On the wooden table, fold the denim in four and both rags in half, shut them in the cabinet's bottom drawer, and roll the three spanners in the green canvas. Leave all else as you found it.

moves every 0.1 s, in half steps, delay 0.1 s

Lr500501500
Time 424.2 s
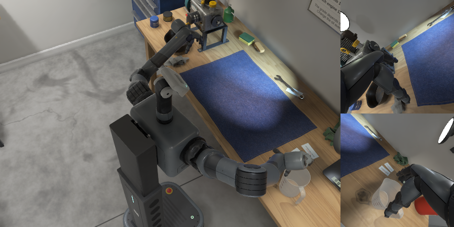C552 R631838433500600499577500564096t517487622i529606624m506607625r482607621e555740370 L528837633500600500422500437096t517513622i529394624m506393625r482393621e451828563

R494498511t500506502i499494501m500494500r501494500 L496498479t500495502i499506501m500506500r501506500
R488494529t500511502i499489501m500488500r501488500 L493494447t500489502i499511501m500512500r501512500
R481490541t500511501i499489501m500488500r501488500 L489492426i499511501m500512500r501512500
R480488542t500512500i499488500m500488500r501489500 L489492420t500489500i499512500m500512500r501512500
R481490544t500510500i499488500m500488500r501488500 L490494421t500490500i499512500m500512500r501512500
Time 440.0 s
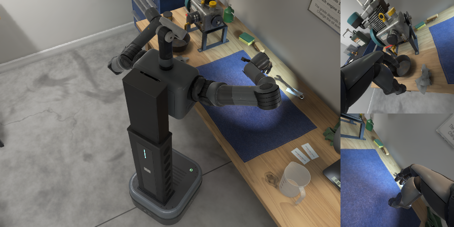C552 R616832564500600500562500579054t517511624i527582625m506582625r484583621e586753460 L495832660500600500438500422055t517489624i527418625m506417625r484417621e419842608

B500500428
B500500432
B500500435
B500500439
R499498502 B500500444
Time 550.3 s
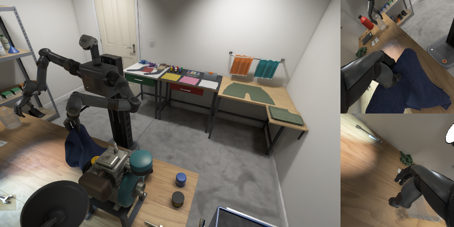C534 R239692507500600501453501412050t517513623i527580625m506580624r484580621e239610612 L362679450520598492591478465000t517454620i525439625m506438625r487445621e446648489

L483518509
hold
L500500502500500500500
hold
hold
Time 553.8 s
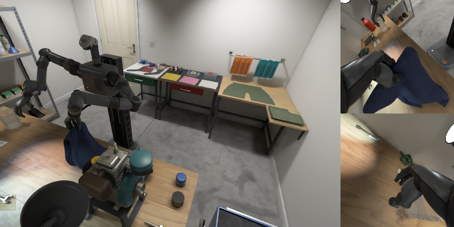C534 R239691507500600501453501412050t517513623i527580625m506580624r484580621e239609612 L368671448516598494592483465000t517455620i525439625m506438625r487445621e449644490

L530460485503500508500
L530460487503500508500
L530462487503500506500
L530462487503500506500
L532466487503500504500
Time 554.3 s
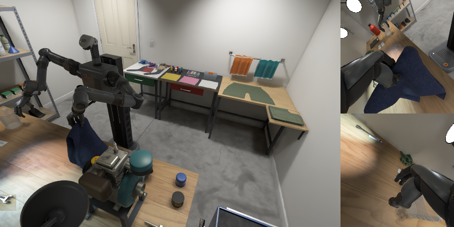C534 R239692507500600501453501412050t517513623i527580625m506580624r484580621e239609612 L375662444510599496593489465000t517455620i525439625m506438625r487445621e452642491

L533468489503500504500
L533466489503500506500
L533466489501500506500
L533466489501500504500
L533468489503500504500
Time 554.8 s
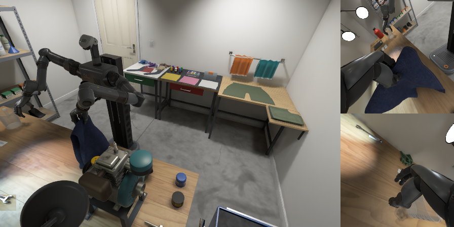C534 R239692507500600501453501412050t517513623i527580625m506580624r484580621e239609612 L384652441505600498593495464000t517454620i525439625m506438625r487445621e454638492

L533466489503500506500
L533468489
L531470489501500504500
L519480493
hold
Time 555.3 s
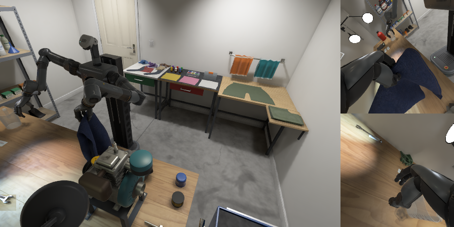C534 R239692507500600501453501412050t517513623i527580625m506580624r484580621e239609612 L392644438501600500593499464000t517455620i525439625m506438625r487445621e454636493

hold
hold
hold
hold
hold
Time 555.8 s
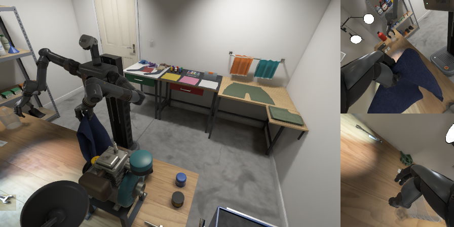C534 R239692507500600501453501412050t517513623i527580625m506580624r484580621e239609612 L393644437500600500593500464000t517455620i525439625m506438625r487445621e454635493

hold
hold
hold
hold
hold
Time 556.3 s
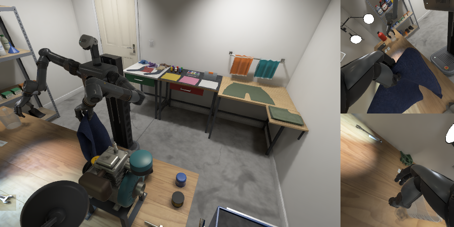C534 R239692507500600501453501412050t517513623i527580625m506580624r484580621e239609612 L393644437500600500593500464000t517454620i525439625m506438625r487445621e454635492

hold
hold
hold
hold
hold
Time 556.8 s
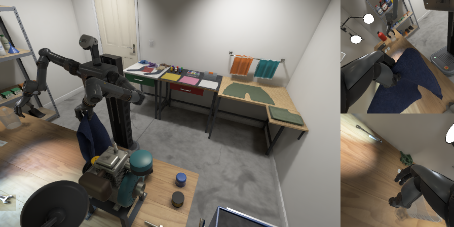C534 R239692507500600501453501412050t517513623i527580625m506580624r484580621e239609612 L393644437500600500593500464000t517454620i525439625m506438625r487445621e454635492

hold
hold
hold
hold
hold
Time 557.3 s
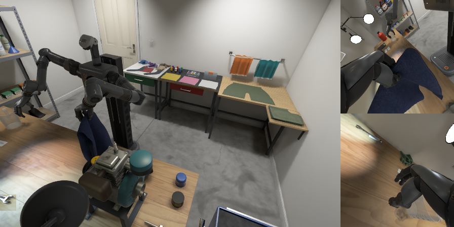C534 R239692507500600501453501412050t517513623i527580625m506580624r484580621e239609612 L393644437500600500593500464000t517454620i525439625m506438625r487445621e454635493

hold
hold
hold
hold
hold
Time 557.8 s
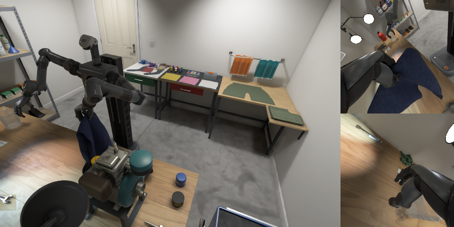C534 R239692507500600501453501412050t517513623i527580625m506580624r484580621e239609612 L393644437500600500593500464000t517455620i525439625m506438625r487445621e454635493

hold
hold
hold
hold
hold
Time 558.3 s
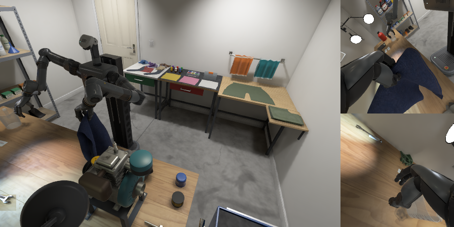C534 R239692507500600501453501412050t517513623i527580625m506580624r484580621e239609612 L393644437500600500593500464000t517454620i525439625m506438625r487445621e454635493

hold
hold
hold
hold
hold
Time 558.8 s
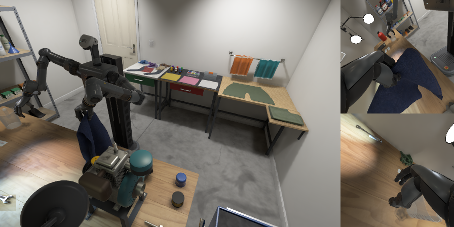C534 R239692507500600501453501412050t517513623i527580625m506580624r484580621e239609612 L393644437500600500593500464000t517455620i525439625m506438625r487445621e454635493

hold
hold
hold
hold
hold
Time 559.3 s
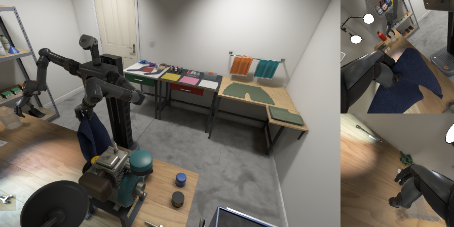C534 R239692507500600501453501412050t517513623i527580625m506580624r484580621e239609612 L393644437500600500593500464000t517454620i525439625m506438625r487445621e454635493

hold
hold
hold
hold
hold
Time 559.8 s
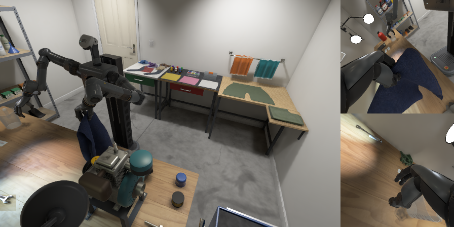C534 R239692507500600501453501412050t517513623i527580625m506580624r484580621e239609612 L393644437500600500593500464000t517454620i525439625m506438625r487445621e454635493

hold
hold
L491510506496500488500
L481522509490500475500
L477526510487500470500e495486495
L475526508489500471500e495482495
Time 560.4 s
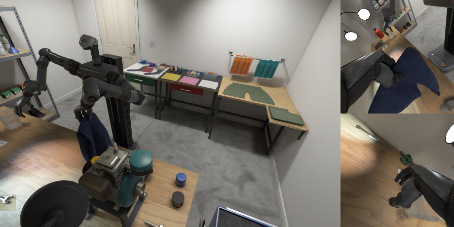C534 R239691507500600501453501412050t517513623i527580625m506580624r484580621e239609611 L391647438512599495593487465000t517455620i525439625m506438625r487445621e454634492

L473526510489498471500e488480490
L468528513489500469500e486488486
L464530514489500469500
L464528514489500471500e475496480
L462520516490500477500e477490481
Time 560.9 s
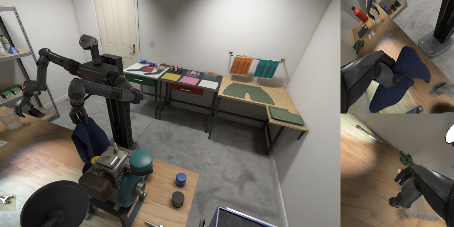C534 R239692507500600501453501412050t517513623i527580625m506580624r484580621e239610611 L385654441537592487586460467000t517455620i525439625m506438625r487445621e450631488

L462514516491500483500e475490482
L462512516494500487500m500512495e473486484
L462512514494500489500e473486484
L462512514494500487500t504475487i498522491r500501500e471482484
L462512514496502486500e467482483
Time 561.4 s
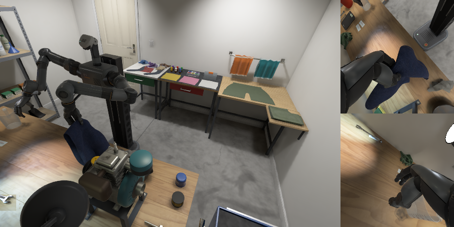C534 R239691507500600501453501412050t517513623i527580625m506580624r484580621e239609611 L375658444552583480578444471000t517455620i525439625m506439625r487445621e442628484

L464512514496500488500e469492485
L462512514496500490500i498523490m500513494r500501500e470488487
L464514516497500492500t504475486i498523490e468484487
L464514514497500492500e468496487
L464514514497500492500r500501500e466498487
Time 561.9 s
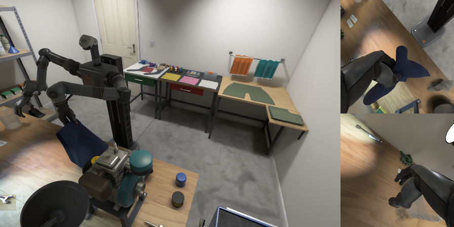C534 R239692507500600501453501412050t517513623i527580625m506580624r484580621e239610612 L365662448561576477571435473000t517454620i525438625m506439625r487445621e433624480

L466512514497500492500e468496489
L479508509e479496493
Le496496499
Li498523490
hold
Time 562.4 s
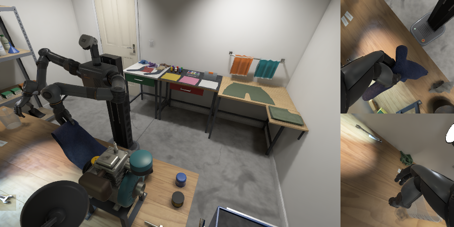C534 R239692507500600501453501412050t517513623i527580625m506580624r484580621e239609611 L358665451565572476567431474000t517454620i525439625m506438625r487446621e427624477

Lt505474486
hold
hold
L500498500
Lm500514494r500501500
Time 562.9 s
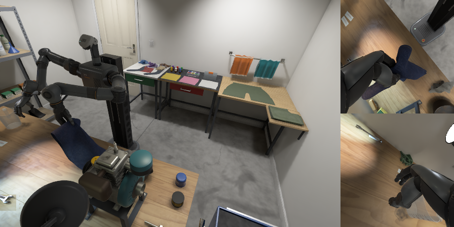C534 R239692507500600501453501412050t517513623i527580625m506580624r484580621e239609611 L358665451565572476568431474000t514454620i525441625m506438625r487446621e427624477

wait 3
Li498522491r500502499
hold
hold
Lt508473485
Lm500515493
hold
hold
L487510506500500498500
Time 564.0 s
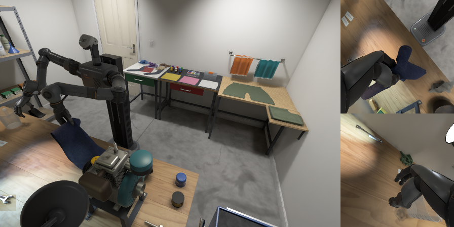C534 R239692507500600501453501412050t517513623i527580625m506580624r484580621e239609611 L358664451565572476568431474000t513454620i525442625m506439626r487446621e427624477

L475520510
L470524513497500496500
L470524513
L470522513
L472522513500502498500
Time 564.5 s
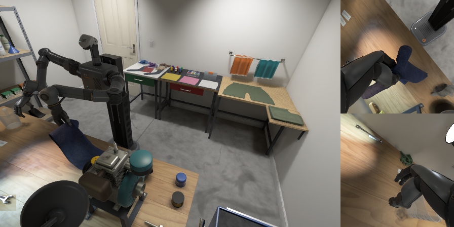C534 R239692507500600501453501412050t517513623i527580625m506580624r484580621e239609611 L352670453566570475566429475000t513454620i525442625m506439626r487446621e422626476

L472524513
L470524513498500498500
L470528513498500498500
L470532513
L472534513500500498500
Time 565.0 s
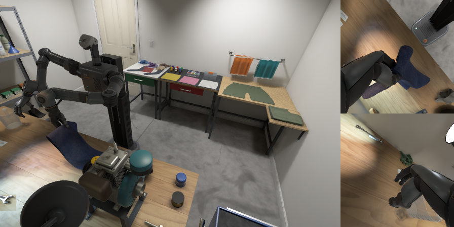C534 R239692507500600501453501412050t517513623i527580625m506580624r484580621e239609611 L343678457568569474564427476000t513454620i524442625m506439626r487446621e412630474

L472532513
L472534513500500498500
L472534515498500498500
L472534515498500498500
L472534513
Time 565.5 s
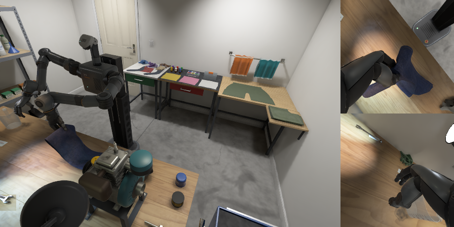C534 R239692507500600501453501412050t517513623i527580625m506580624r484580621e239609611 L336686460569567474563426476000t513454620i524442625m506439626r487446621e406634474

L474536512500500498500
L474540512
L474540512500500498500
L473540510498502498500
L474540512498502498500e466510505
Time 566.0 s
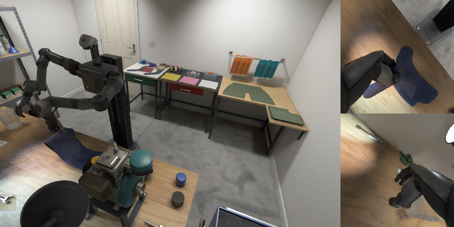C534 R239692507500600501453501412050t517513623i527580625m506580624r484580621e239609611 L328698464571565473561424477000t513454620i524442625m506439626r487447621e396640476

L474538512
L473538510500500498500
L476540512
L476540512
L477540510
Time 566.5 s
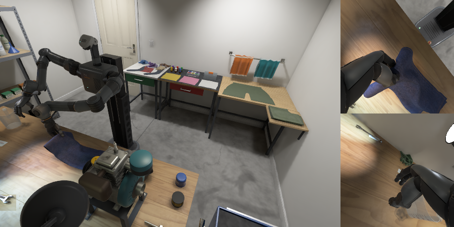C534 R239692507500600501453501412050t517513623i527580625m506580624r484580621e239609612 L321709467572564473560423477000t513454620i524442625m506439626r487447621e387644478

L479538509
L481540511
L481540509
L479540509
L479538509
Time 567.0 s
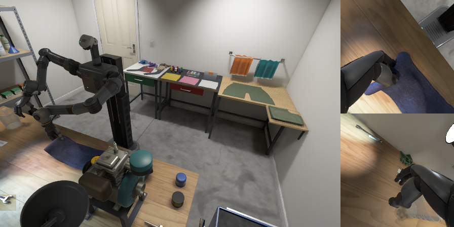C534 R239692507500600501453501412050t517513623i527580625m506580624r484580621e239609612 L315720469572564473560423477000t513454620i524442625m506439626r487447621e380650482

L481536509
L489522506i498521490
L496508503
hold
hold
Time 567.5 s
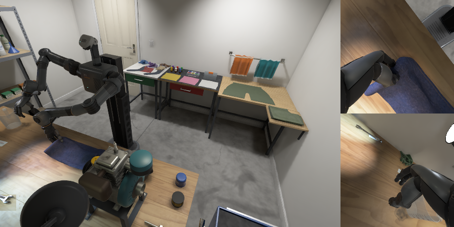C534 R239692507500600501453501412050t517513623i527580625m506580624r484580621e239609612 L312725471572564473560423477000t513454620i524442625m506439626r487447621e377652484

hold
hold
L496502503t508474486m500514494r500501500
L494502503t506485493i499512495m500508496r500496501
L494502503t504508501i500496499m500495498r499488500
L494500503t504525503i501484500m500487498r499484500
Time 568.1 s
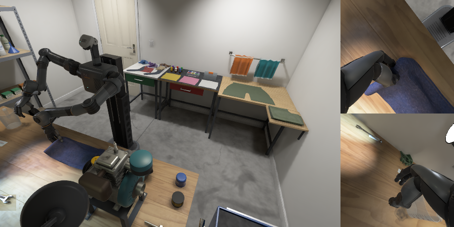C534 R239692507500600501453501412050t517513623i527580625m506580624r484580621e239609612 L311725471572564473560423477000t513454620i524442625m506438626r487445622e376653485

L494500503t504529503i502482500m500486499r498482499
L494500503t502524502i501484500
L492498503t500510500i501493500m500496500
L490498504t500502500i500497500
L485498506
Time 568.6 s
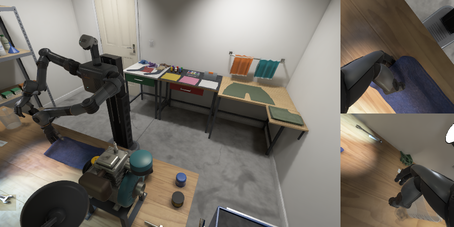C534 R239692507500600501453501412050t517513623i527580625m506580624r484580621e239609612 L310725472572564473560423477042t517483623i526424624m506424624r485425621e374653486

L479498507i500501500
L475496510
L473494510
L471494511
L469494511
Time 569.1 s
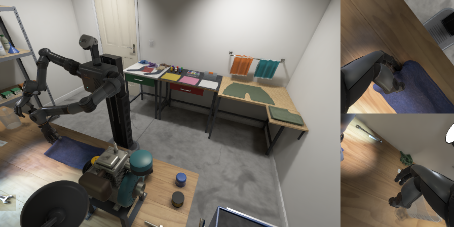C534 R239692507500600501453501412050t517513623i527580625m506580624r484580621e239609612 L303724474572564473560423477041t517482623i526425624m506425624r485425621e369653489

L471494511
L471494511
L471494511
L473492510500498502500
L485474508502494510500e506482487
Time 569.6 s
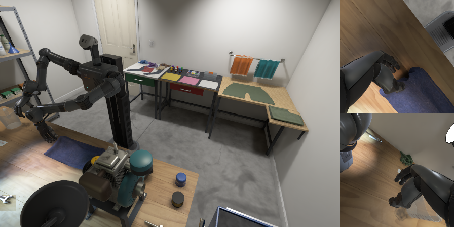C534 R239692507500600501453501412050t517513623i527580625m506580624r484580621e239609612 L295723477572564473560423477041t517482623i526425624m506425624r485425621e360652495

L497454505505492517500e540478459
L506442501505490521500
L509442503506488523500
L507442503508486523500
L505444503507488521500
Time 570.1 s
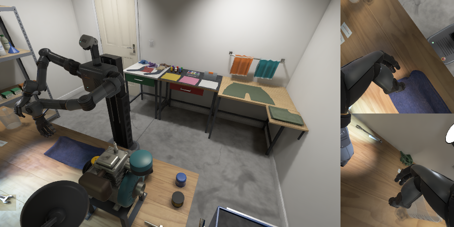C534 R239691507500600501453501412050t517513623i527580625m506580624r484580621e239610612 L295709479560579483576438481041t517482623i526425624m506425624r485425621e372647485

L505444503507488521500
L505446503505488521500
L504466501
L502490500503498504500
L500500500
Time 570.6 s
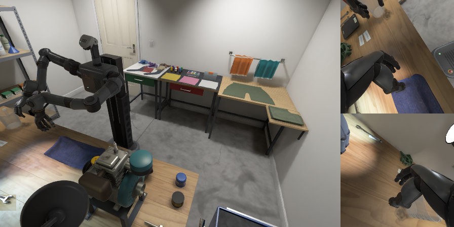C534 R239691507500600501453501412050t517513623i527580625m506580624r484580621e239610612 L295698480549587491585450484041t517482623i526425624m506425624r485425621e381646480

hold
R502500500t500497500i500503500m500503500r500503500 L504500499500498500500t500503500i500497500m500496500r500496500
R515500494500498500500t500492500i501509500m500509500r499509500 L527496490499490504500t500509500i501491500m500491500r499491500
R528502485498496500500t500486500i501514500m500514500r499514500 L551494480498480511500t500514500i501486500m500486500r499486500
R536502482498494500500t500483500i502516500m500517500r499515500 L563492476498474514500t500517500i502483500m500483500r499483500e588502480
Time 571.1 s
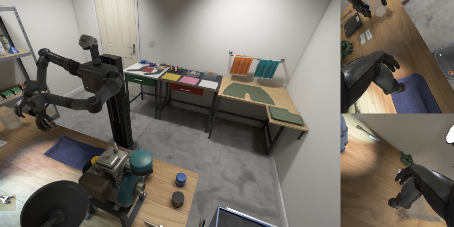C534 R241692506500600501454501411060t517509624i527585625m506585624r484585621e239610611 L298698479547588493587452489051t517487624i527419624m506419624r484419621e384647479

R538502482500494500500r499512500 L565492476498472514500t500517500i502483500m500483500r498483500e589502486
R536502482500494500500i501506500 L563492476498474512500i501489500r499489500
R532504483498494500500 L561492478500474512500
R532504485500494500500i500501500 L561492476500474512500t500502500
R534504484500494500500 L563492476498474512500
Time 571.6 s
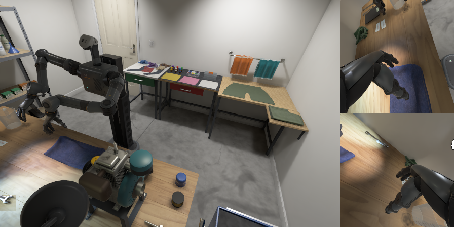C534 R250693501500600500459500409089t517494623i528599625m506600624r483600621e237610605 L315696472535594502593465513090t517506624i528400625m506400624r483400621e408648477

R536502482 L563492476498474512500
R536502482498494500500 L563492478500474512500
R534502484 L563492478498474514500
R536504484500494500500 L561494478498474512500
R553510475500494500500 L553504479497476509500
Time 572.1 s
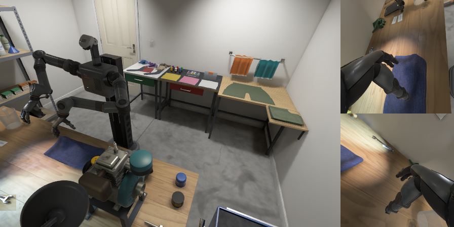C534 R260694496500600500463500407090t517493623i528600625m506600624r483600621e236611598 L332694466521597508590477536090t517507624i528400625m506400624r483400621e432649481

R570516469500494500500e497504432 L546516481495476507500
R580520465500494500500e502506421 L544522481495476505500
R579520463e504512420 L544520481495476505500
R580520465500496500500e509516418 L544520483495476505500
R582518467500494500500e513516419 L544518483495476507500
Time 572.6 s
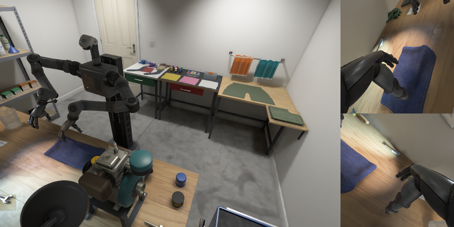C534 R279698488500600500468500405090t517493623i528600625m506600624r483600621e236613580 L344698461513599507581485557090t517507624i528400625m506400624r483400621e446648488

R580518467498494500500e522518420 L542518483495476507500
R580520465498494498500e528520421 L544520483495476505500
R580518465500494498500 L544520483495476505500
R582518465500494500500 L544520483495476505500
R580520467 L542520483495476505500
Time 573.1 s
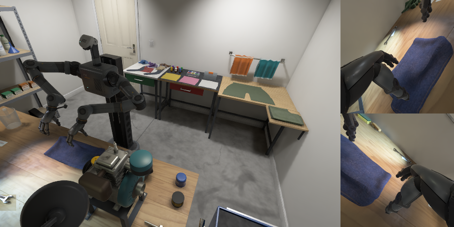C534 R303704477500600500474500403090t517493623i528600625m506600624r483600621e244619554 L357704455506600505564493576090t517507624i528400625m506400624r483400621e458647498

R580520467500496500500e546522430 L542520483495476505500
R580518467500494500500e551518435 L544520483493476505500e524488525
R574516470498494500500e548518444 L540518486495478505500
R546510481 L525510492497488505500
R515504494 L508504497498496502500
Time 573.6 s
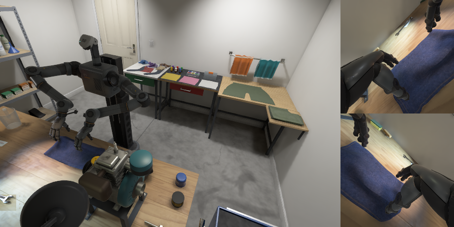C534 R321709469500600500478500402090t517493623i528600625m506600624r483600621e255624539 L367709451501600501549499587090t517507624i528400625m506400624r483400621e463645503

R500500502500500498500
hold
R498500500
hold
Lt500501500i500498500
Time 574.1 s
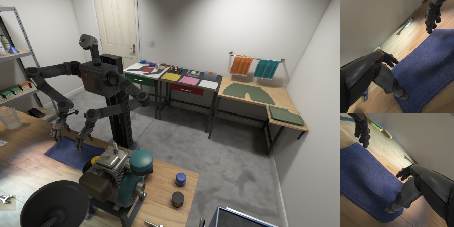C534 R322709469500600500478500402090t517493623i528600625m506600624r483600621e256624538 L367709451500600500548500588090t517507624i528400625m506400624r483400621e463645504

Lt500508497i501490496m500495498r500497499
Lt500519492i502482491m500484494r499489496
Lt500526486i503476485m500477489r498482492
Lt500523486i502482488m500478487r497474485
Li502486490m500486491r498480488
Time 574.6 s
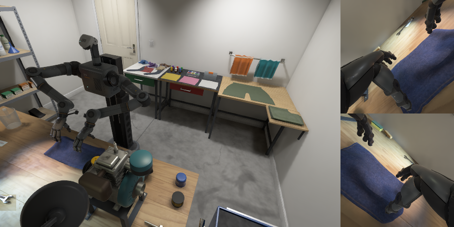C534 R322709469500600500478500402090t517493623i528600625m506600624r483600621e256624538 L367709451500600500548500588096t517526616i531380614m506382617r481387616e463645504

Lm500490493r499487491
Lt500504496
Lr500498498
Li500500499r500499499
hold
Rt500499500i500502499
Rt500492498i501510496m500506498r500503499
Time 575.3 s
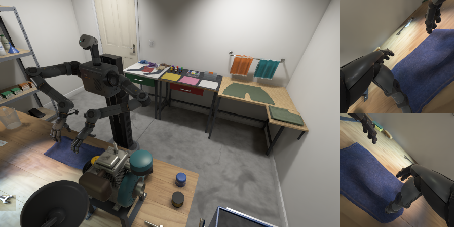C534 R322709469500600500478500402090t517493623i528600625m506600624r483600621e256624538 L367709451500600500548500588096t517536607i532370606m506369608r480370604e463645504

Rt500481493i502521490m500515494r499511496
Rt500474486i502522487m500523489r498518492
Rt500478486i502520486m500522487r497526485
Ri501513490
Rt500494494i501507494m500510493
